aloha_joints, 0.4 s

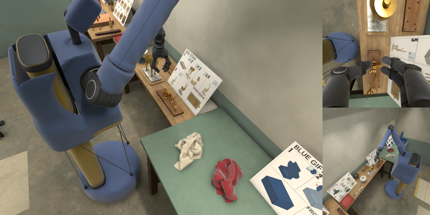R joints 144 7 -130 129 -37 22 -147, 545 35 982, 8 -1 -100, 99 -15 8, 25, tips 0 -23 175, 15 24 177, -15 24 177. Torso joints 586. Base. Camera -54 -917 1773, 37 58 -72, 85 -52 2
[2.519, 0.114, -2.274, 2.255, -0.642, 0.377, -2.567, 0.16, 0.000, -0.023, 0.175, 0.015, 0.024, 0.177, -0.015, 0.024, 0.177, 0.586, 0.000, 0.000, 0.000]

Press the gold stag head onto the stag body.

[2.370, 0.263, -2.253, 2.369, -0.820, 0.185, -2.598, 0.21, 0.000, -0.028, 0.176, 0.015, 0.026, 0.177, -0.015, 0.027, 0.178, 0.586, 0.000, 0.000, 0.000]
